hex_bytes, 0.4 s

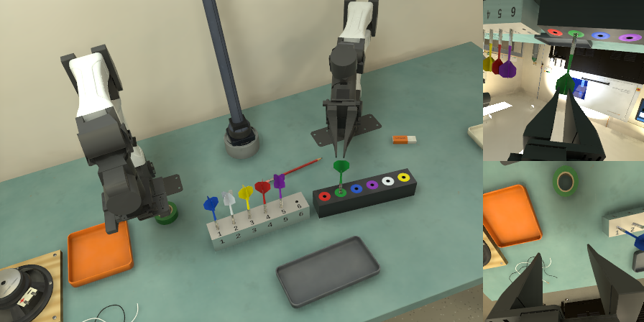R -306 703 587, 1 100 0, 96 -1 28, 75. L 137 722 720, -19 32 -93, 98 0 -20, 14. Camera 869, -9 70 70, 99 13 0

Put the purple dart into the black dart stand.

8008018008008008000007CE6708F0A1382B89DD0E
